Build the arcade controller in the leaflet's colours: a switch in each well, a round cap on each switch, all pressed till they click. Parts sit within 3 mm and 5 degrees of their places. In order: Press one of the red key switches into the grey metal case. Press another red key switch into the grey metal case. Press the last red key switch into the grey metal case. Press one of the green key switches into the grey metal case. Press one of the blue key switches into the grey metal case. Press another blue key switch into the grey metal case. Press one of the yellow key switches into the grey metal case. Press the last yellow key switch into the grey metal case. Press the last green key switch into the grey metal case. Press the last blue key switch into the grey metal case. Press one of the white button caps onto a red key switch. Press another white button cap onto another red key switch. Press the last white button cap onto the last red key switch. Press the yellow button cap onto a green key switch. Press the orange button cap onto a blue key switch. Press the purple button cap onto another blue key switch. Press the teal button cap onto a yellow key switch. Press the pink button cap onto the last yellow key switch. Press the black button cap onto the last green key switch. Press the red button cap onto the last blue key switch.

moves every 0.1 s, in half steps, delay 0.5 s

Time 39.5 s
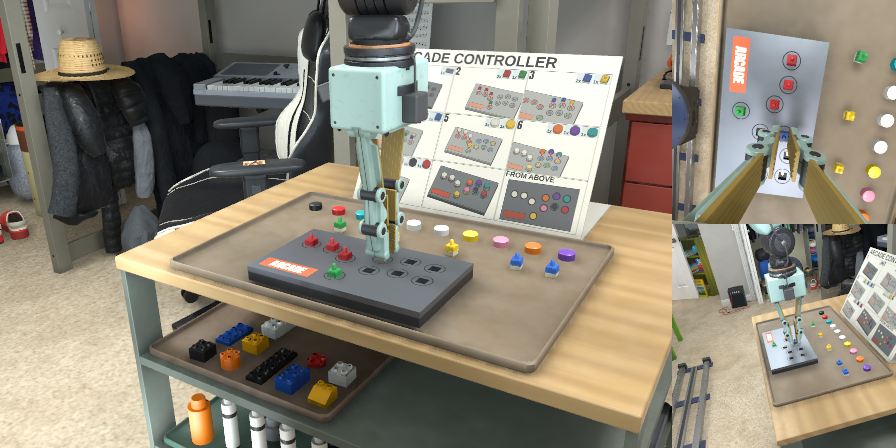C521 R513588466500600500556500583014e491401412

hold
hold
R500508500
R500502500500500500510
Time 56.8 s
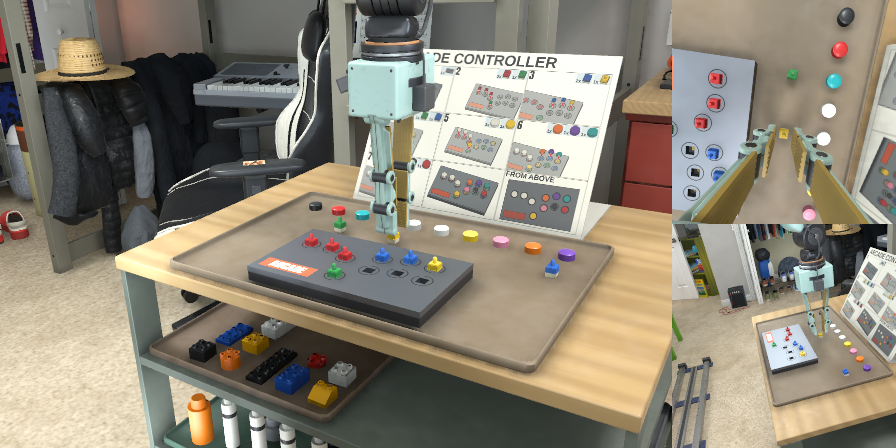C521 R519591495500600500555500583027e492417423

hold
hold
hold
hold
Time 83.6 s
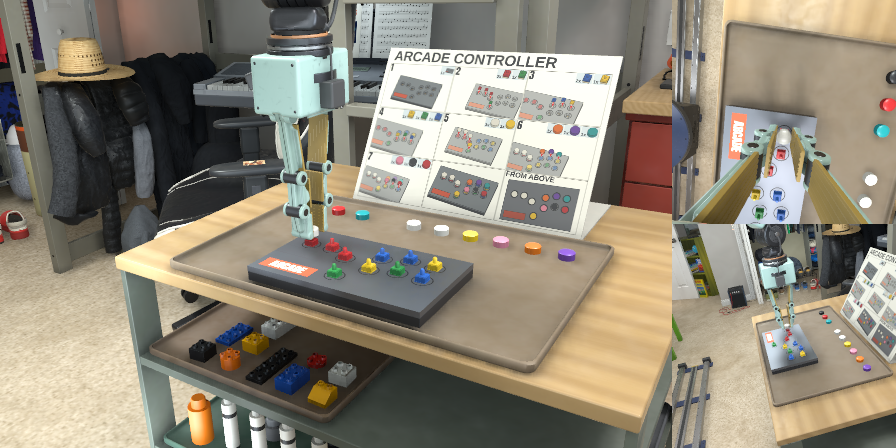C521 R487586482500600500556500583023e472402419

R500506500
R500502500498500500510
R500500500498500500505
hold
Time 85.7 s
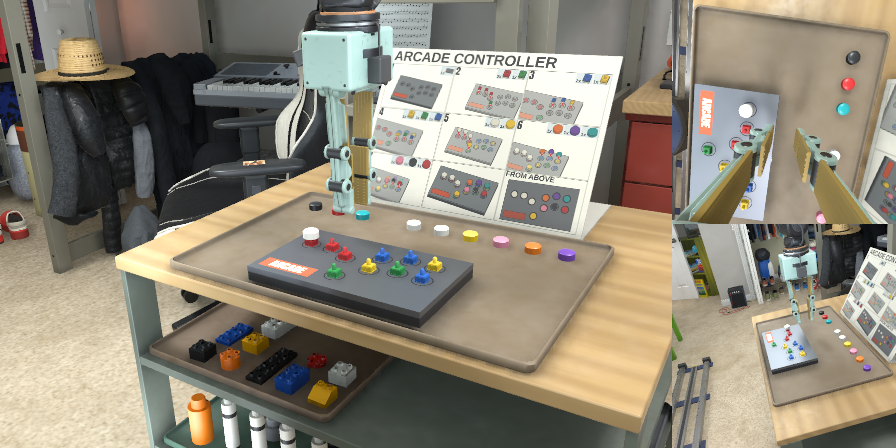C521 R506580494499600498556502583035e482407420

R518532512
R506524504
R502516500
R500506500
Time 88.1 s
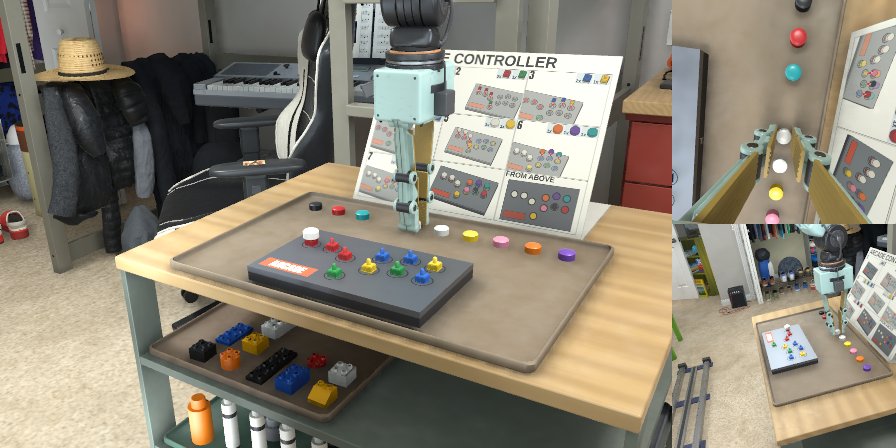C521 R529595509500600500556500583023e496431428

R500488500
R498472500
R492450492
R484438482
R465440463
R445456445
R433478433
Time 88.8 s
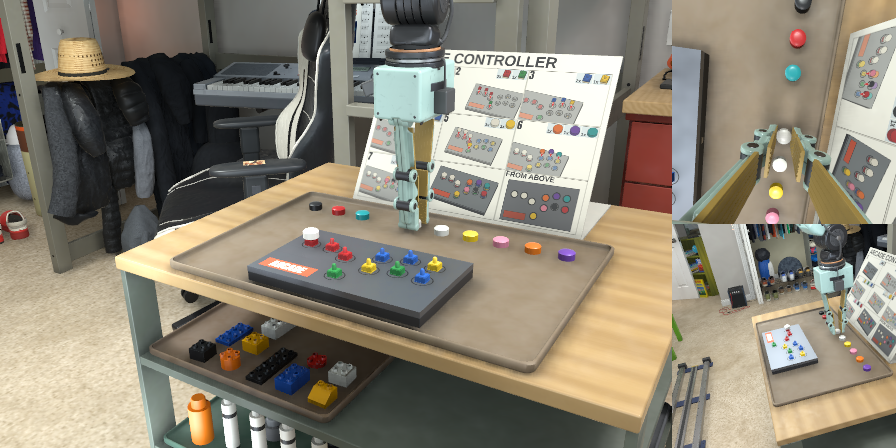C521 R529593509500600500556500583023e496430428

R430492428
R428500426
R430500428
R437502437
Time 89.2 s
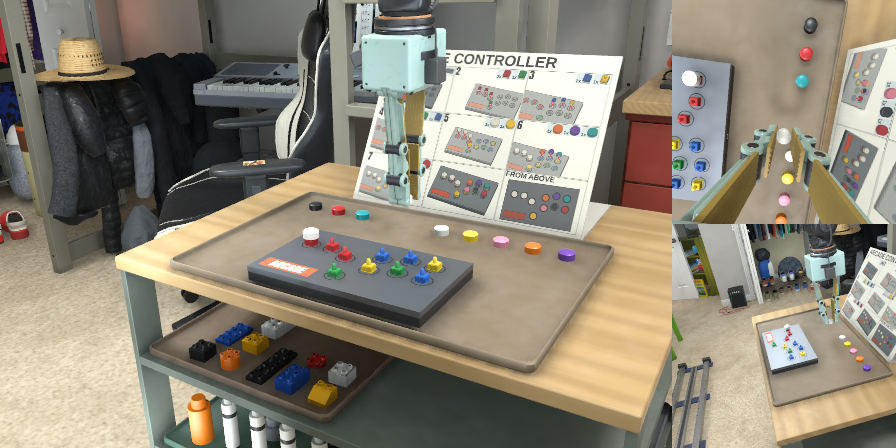C521 R523581504500600502556498583023e493418423

R447506445
R461510459
R473512471
R486514486
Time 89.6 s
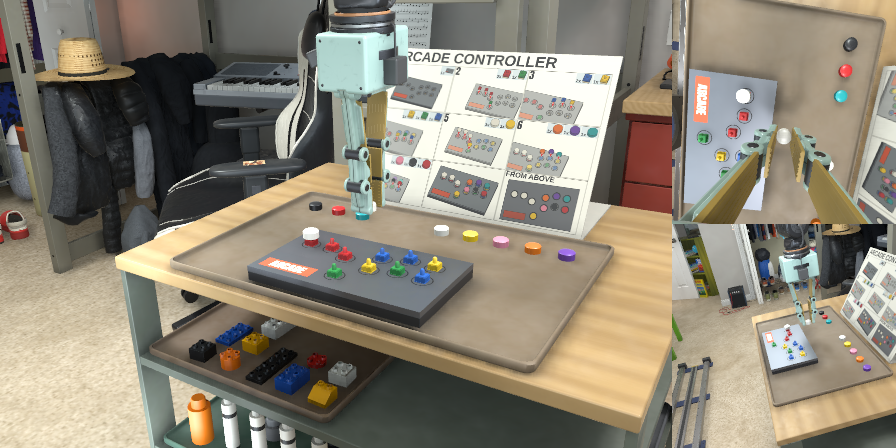C521 R507579488501600502556498583023e484404417

R494510494
hold
hold
hold
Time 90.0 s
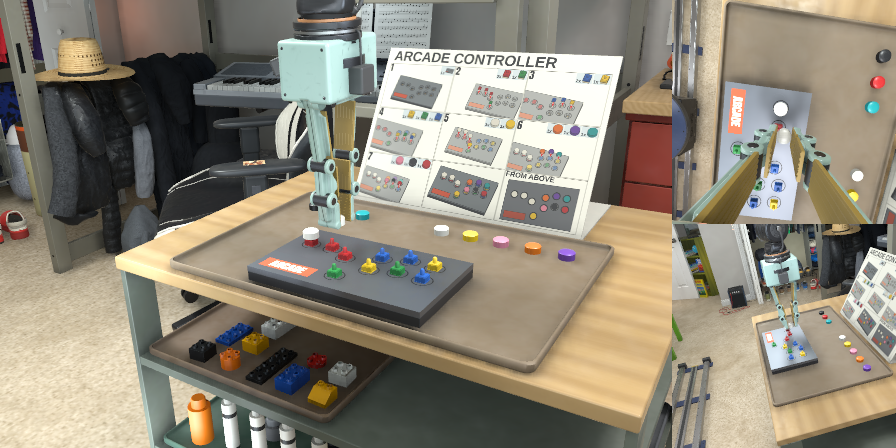C521 R497581478501600501556499583023e478398414

R500508500
R500514500
R500516500
R500512500
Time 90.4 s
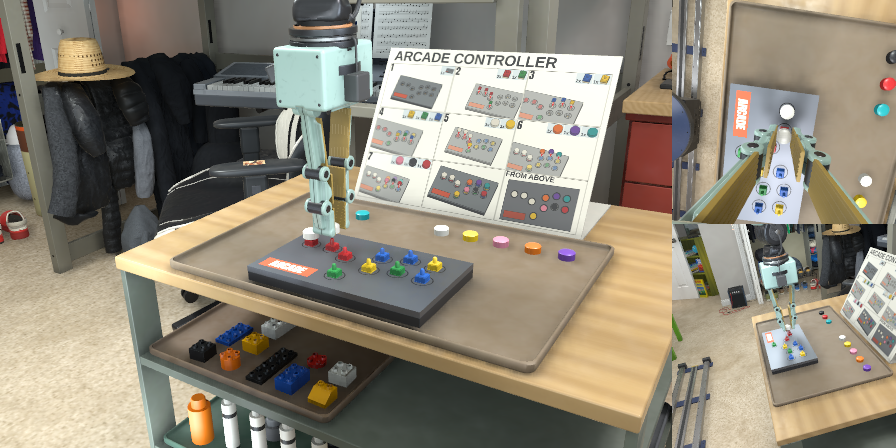C521 R495582476500600500556500583023e477398415

R500510500
R500510500
R500510500
R500512500
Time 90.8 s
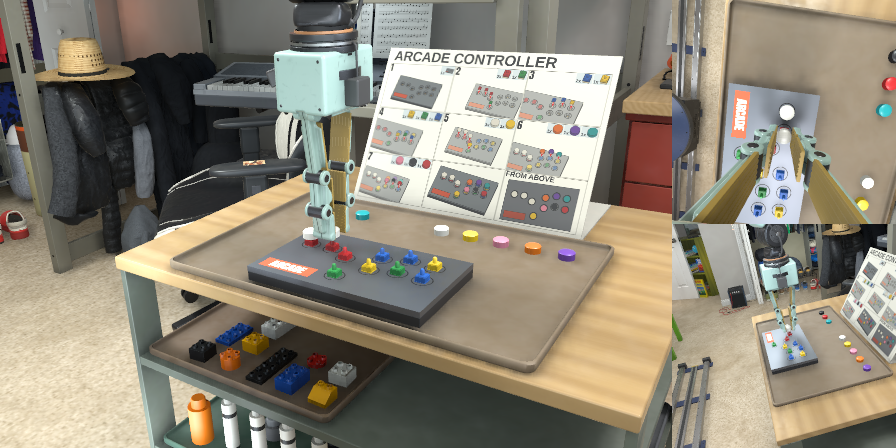C521 R495584476500600500556500583023e478400416

R500512500
hold
hold
R500506500
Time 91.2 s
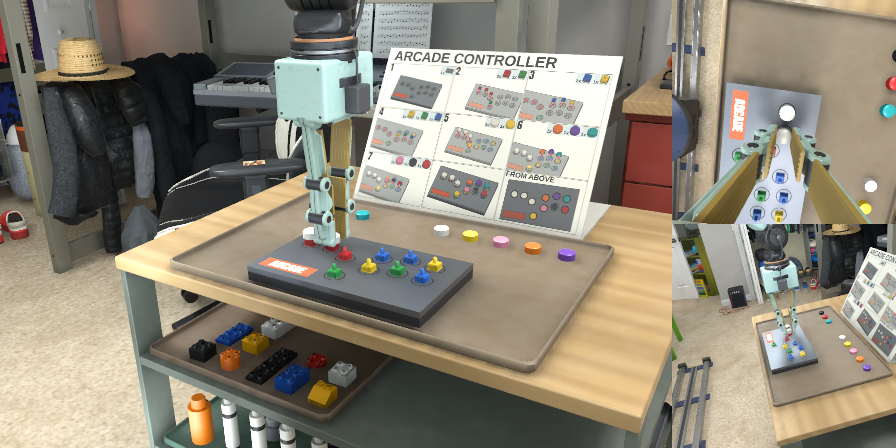C521 R495586476500600500556500583023e478401417

R500502500500500500510
R500500500500500500505
hold
hold
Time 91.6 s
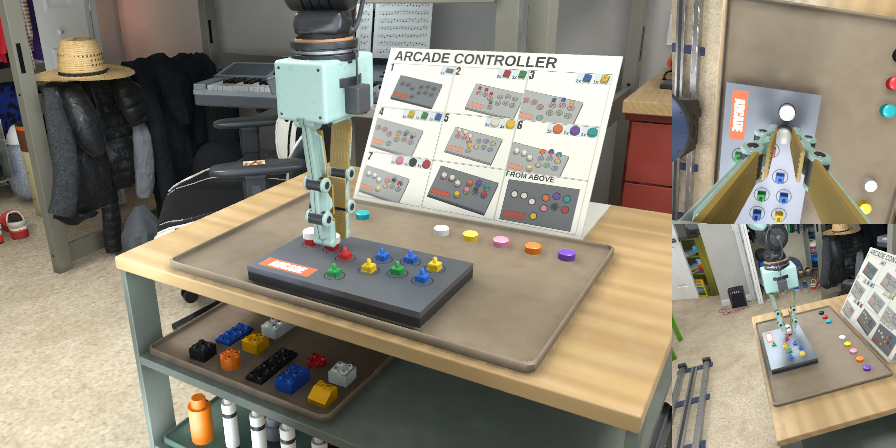C521 R495586476500600500556500583023e478401417

hold
hold
R500498500
R500486500
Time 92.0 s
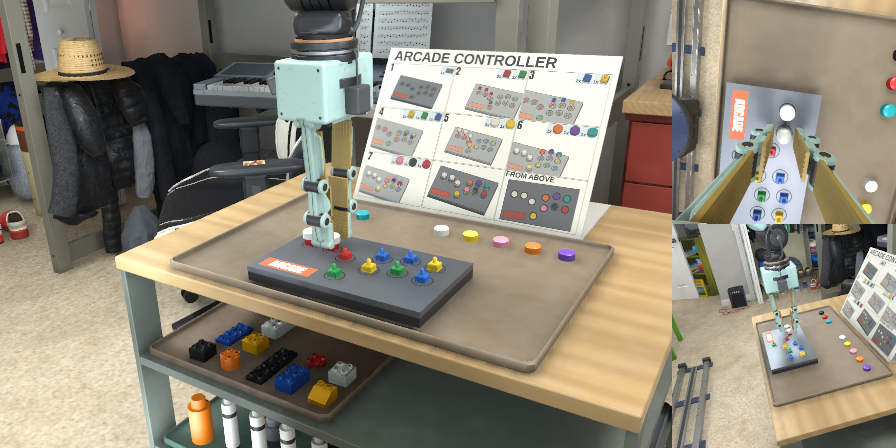C521 R495586476500600500556500583033e478401417

R504474502500500500507
R526470517
R551476531
R571488544
R581494552
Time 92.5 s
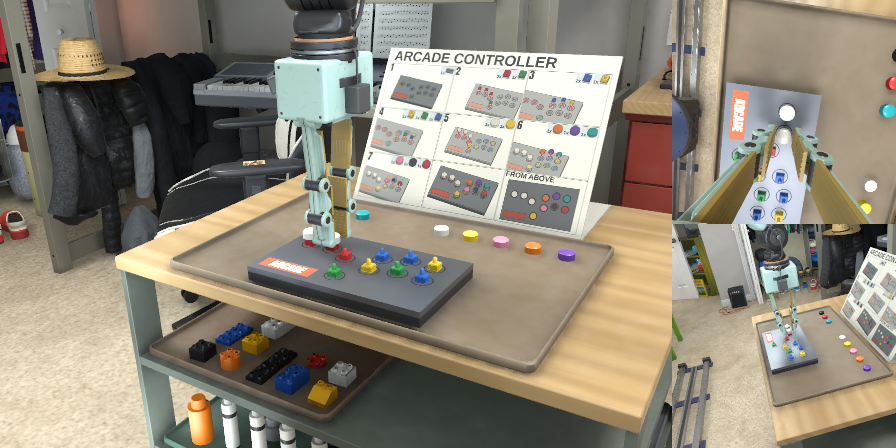C521 R495586476500600500556500583028e478401417

R589500556
R589502556
R589502556
R587504554
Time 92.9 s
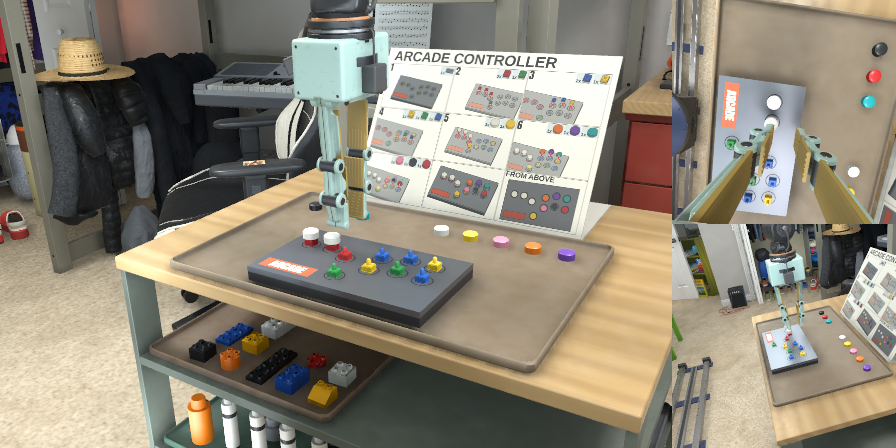C521 R503580481500600500556500583035e480399415

R575514546
R559526537
R537534525
R520534512
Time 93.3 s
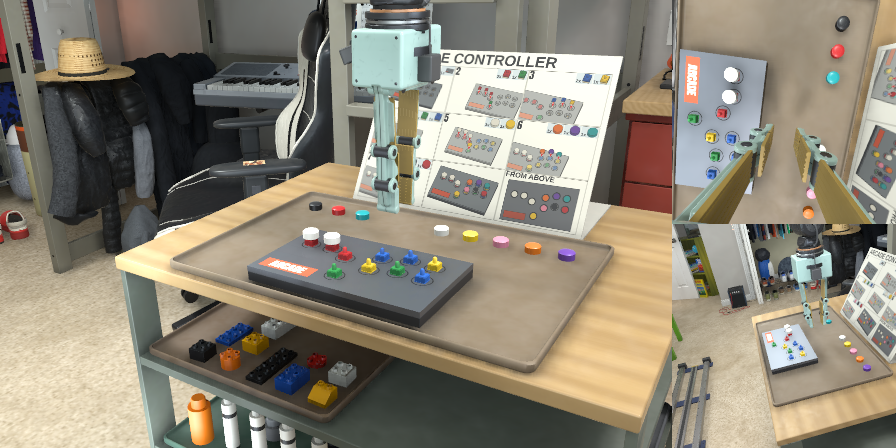C521 R522579493499600499556502583035e491408417

R506526504
R500514500
R498506500
hold
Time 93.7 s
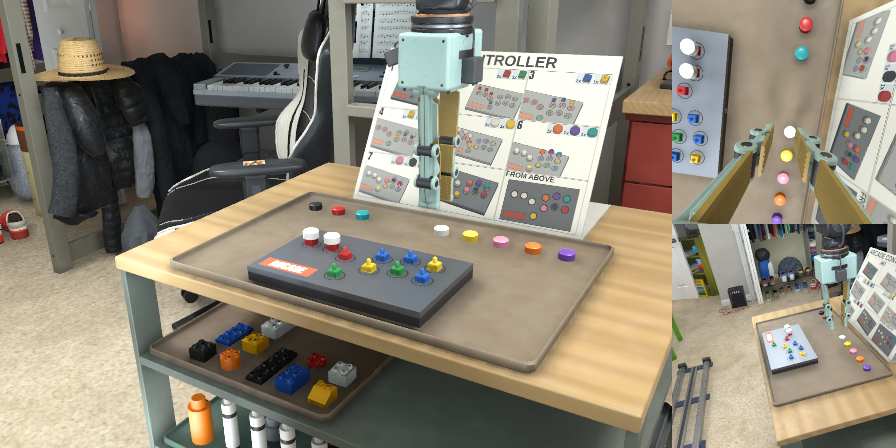C521 R538583502498600498556502583035e501420421

hold
hold
R500508500
R500518500
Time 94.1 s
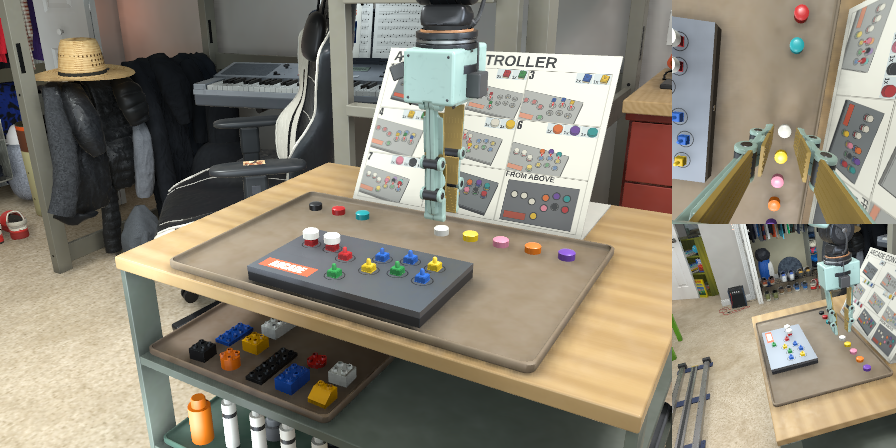C521 R539588502499600499556501583035e502425423

R502526500
R502526500
R500520500
R500514500
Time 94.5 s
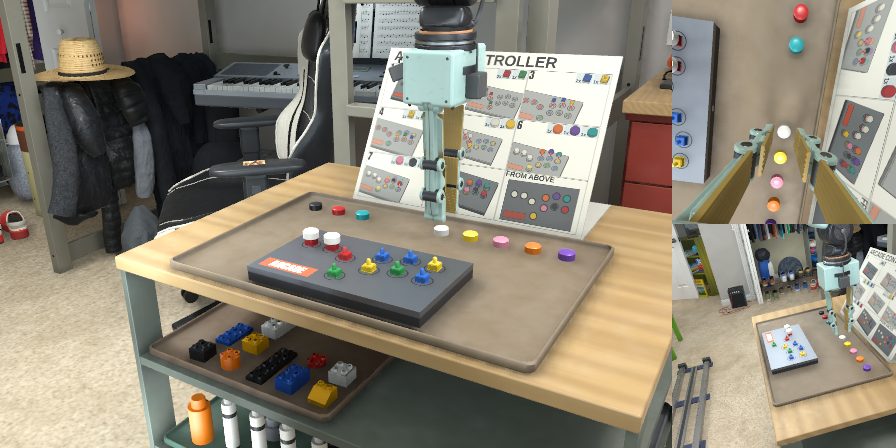C521 R539588503500600500556500583035e502425423

R500510500
hold
R500502500
R500500500500500500465
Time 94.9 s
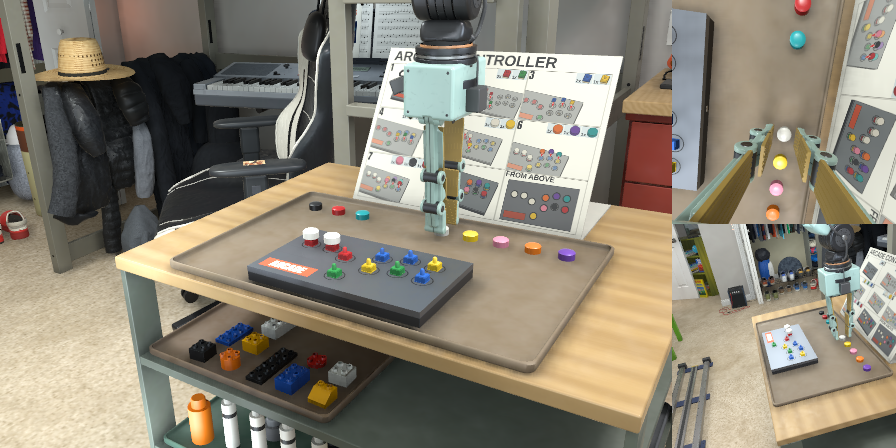C521 R539593502500600500556501583035e503428424

hold
hold
hold
hold
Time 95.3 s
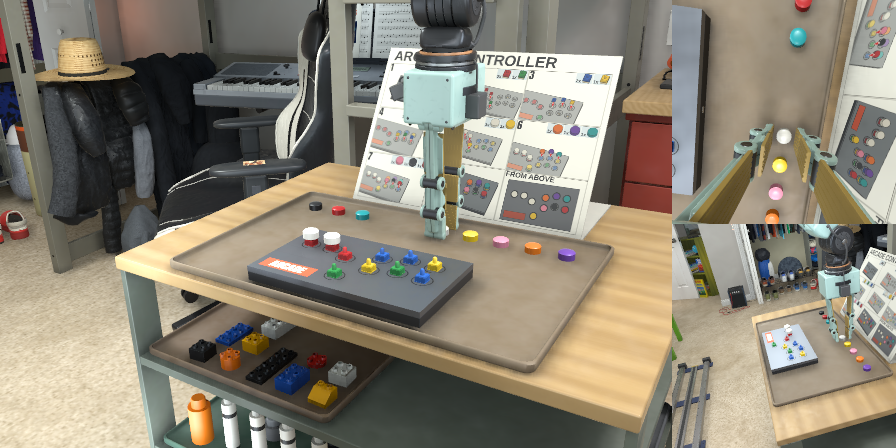C521 R539595502500600500556500583035e503430425

hold
hold
hold
R500486500
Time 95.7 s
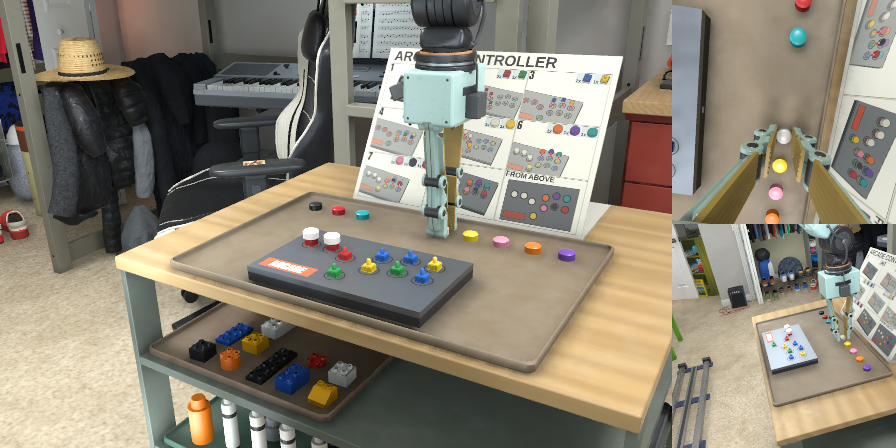C521 R539595502500600500556500583023e503430425

R498468498
R490446492
R478434482
R455442459
R433460441
R421480430
R420492424
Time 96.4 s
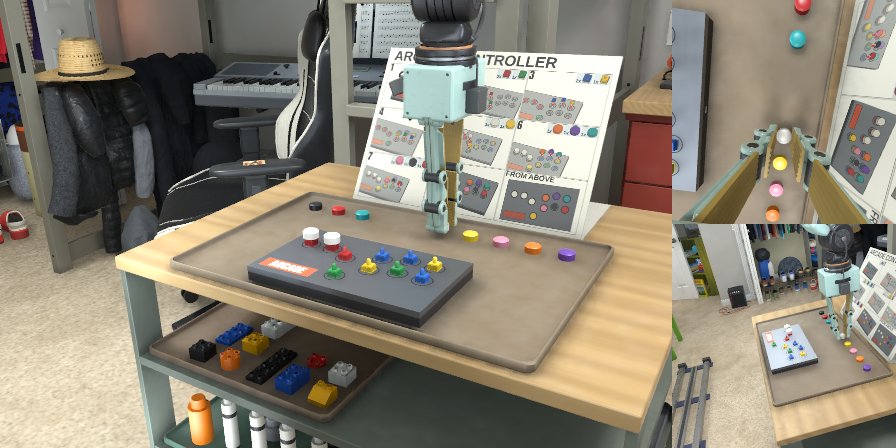C521 R539592502500600500556500583023e503427424

R420500424
R420502426
R427502434
R439504445
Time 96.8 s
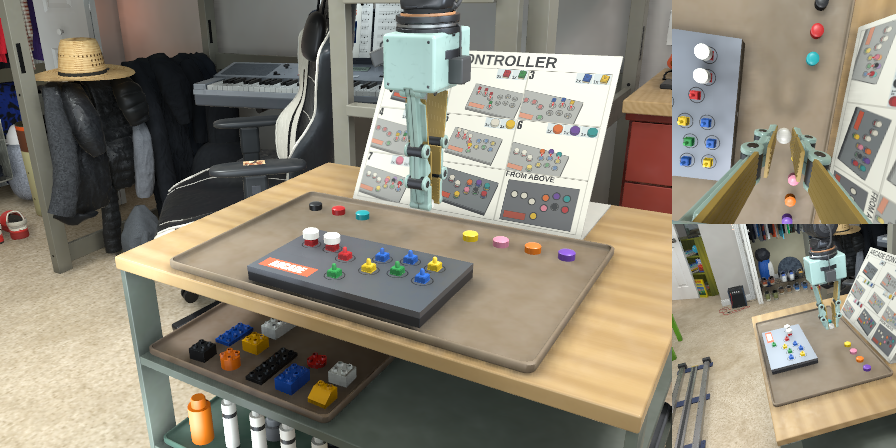C521 R530580494501600502556498583023e496411417

R457508459
R471512471
R484514484
R492512494
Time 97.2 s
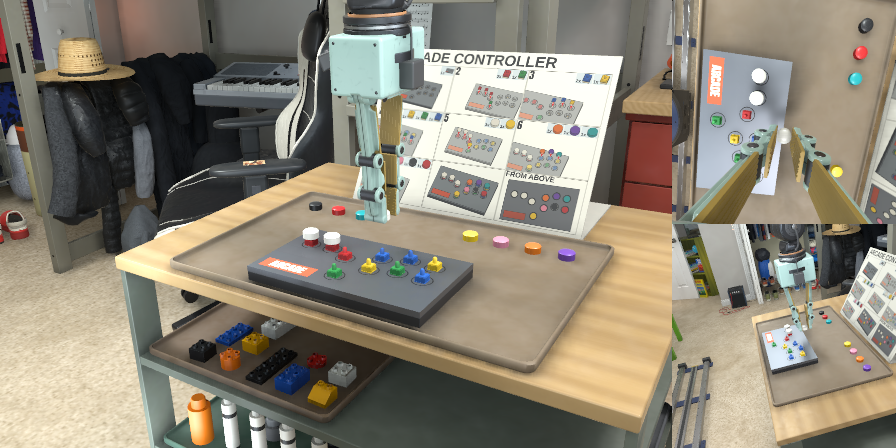C521 R512579478501600502556498583023e486399412

hold
R500502500
hold
hold
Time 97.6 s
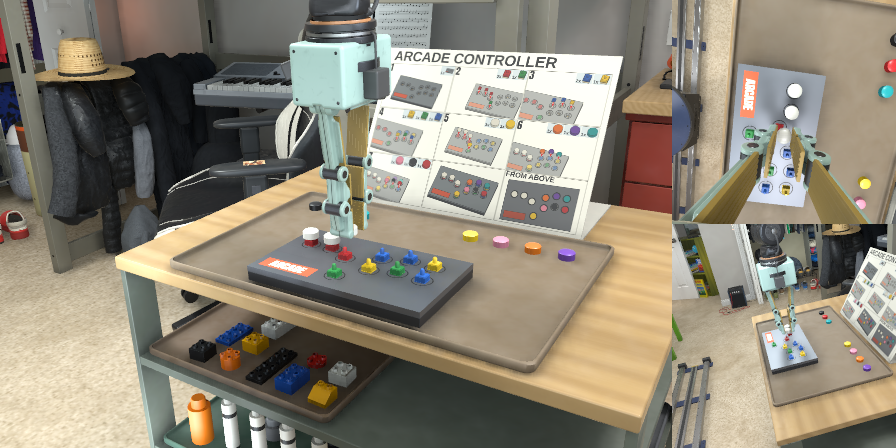C521 R501581469501600501556499583023e481395411

R500506500
R500512500
R500514502
R500512500
